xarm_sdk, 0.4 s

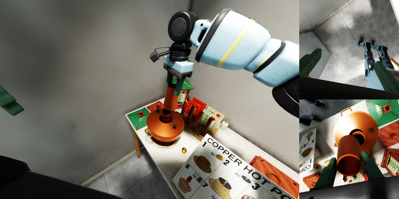R 510 -7 395, 1 0 -100, 83 56 1, 50. L 240 399 466, 0 0 -100, 0 -100 0, 110. Base. Camera 144 17 616, 77 16 -62, 20 -98 0
right.set_servo_cartesian([509.9, -7.4, 394.9, 179.6, 0.0, 124.0])
right.set_gripper_position(387)
left.set_servo_cartesian([240.4, 399.3, 465.9, 179.9, -0.3, 0.0])
left.set_gripper_position(850)
base.move(0.0, 0.0, 0.0)

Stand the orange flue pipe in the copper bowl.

right.set_servo_cartesian([510.1, -5.8, 373.5, 179.6, 0.0, 124.0])
right.set_gripper_position(310)
left.set_servo_cartesian([240.6, 399.3, 466.1, 180.0, -0.3, 0.0])
base.move(0.1, 0.1, 0.0)
